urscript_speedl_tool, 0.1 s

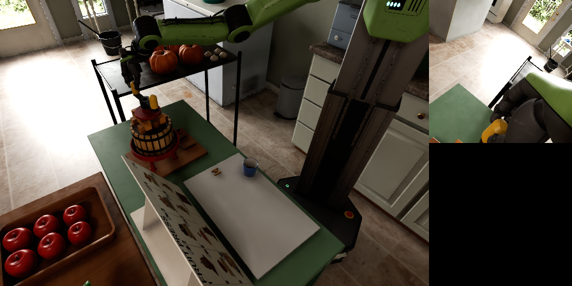R -282 444 776, -5 100 -3, -70 -1 71, 15, tips 17 31 124, 25 61 126, 6 62 125, -10 43 56. Base. Camera 771, -1 68 73, 100 2 0

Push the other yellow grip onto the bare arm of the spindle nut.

speedl(in_tool([0.000, -0.001, -0.047, -0.02, 0.03, 0.04]), a=5)
rq_move(255)
set_thumb([0.000, 0.000, 0.000])
set_index([0.000, 0.000, 0.000])
set_middle([0.000, 0.000, 0.000])
set_ring([0.000, 0.000, 0.000])
set_base([0.000, 0.000, 0.00])
